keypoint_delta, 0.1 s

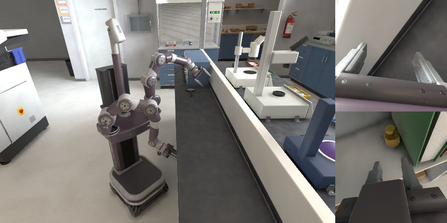R 60 941 1029, 83 52 -23, -27 0 -96, 41. L 303 522 1500, 72 69 -3, -64 65 -40, 94. Camera 1536, -1 48 88, 100 2 0

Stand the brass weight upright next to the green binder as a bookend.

done
